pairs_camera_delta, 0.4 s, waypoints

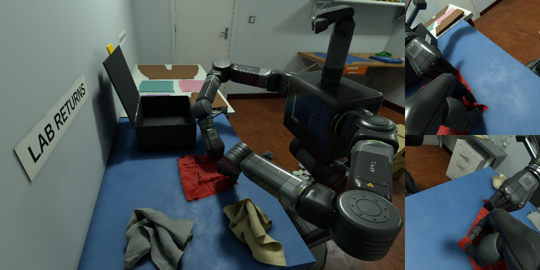R 62 99 906, 3 81 58, 45 51 -73, 0, tips 16 38 122, 17 56 123, 6 44 67, -10 40 60, -21 40 54. L 112 172 795, 5 84 54, 17 52 -83, 0, tips 15 -38 123, 16 -58 124, 7 -44 66, -10 -40 58, -21 -40 53. Base. Camera 577, 5 -84 -53

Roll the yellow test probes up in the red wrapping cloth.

R: position x=+0 y=+1 z=+1 rotation rx=+0.0 ry=+0.0 rz=+0.0 grip=+1 thumb thumb_x=-1 thumb_y=-2 thumb_z=+1 index index_x=-1 index_y=+3 index_z=+2 middle middle_x=+0 middle_y=+0 middle_z=+1 ring ring_x=+0 ring_y=+1 ring_z=+1 little little_x=+0 little_y=+0 little_z=+1 | L: position x=+0 y=+2 z=+1 rotation rx=+0.0 ry=+0.0 rz=-0.1 grip=+3 thumb thumb_x=+0 thumb_y=+3 thumb_z=+1 index index_x=-1 index_y=-3 index_z=+1 middle middle_x=+0 middle_y=+0 middle_z=+4 ring ring_x=+0 ring_y=+0 ring_z=+3 little little_x=+0 little_y=+1 little_z=+2
